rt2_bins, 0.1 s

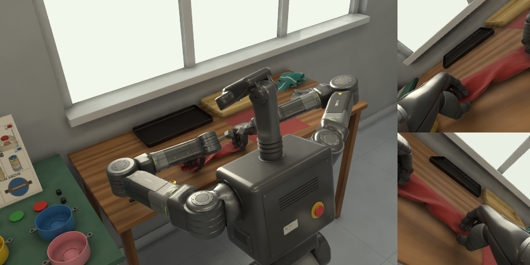R 474 -217 24, 12 5 -99, 99 0 12, 14, tips 15 32 125, 21 61 126, 4 61 125, -13 62 122, -28 64 110. L 484 -16 26, 12 -5 -99, -99 0 -12, 14, tips 15 -32 124, 21 -61 125, 4 -62 126, -13 -62 122, -28 -64 109. Base. Camera -510 584 937, 71 -44 -55, -56 -83 -6

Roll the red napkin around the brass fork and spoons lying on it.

0 126 129 129 130 130 130 211 128 127 128 128 129 128 128 129 128 128 129 128 128 130 128 126 128 129 128 130 126 205 128 130 128 128 126 128 128 126 128 128 126 128 128 126 128 128 128 128
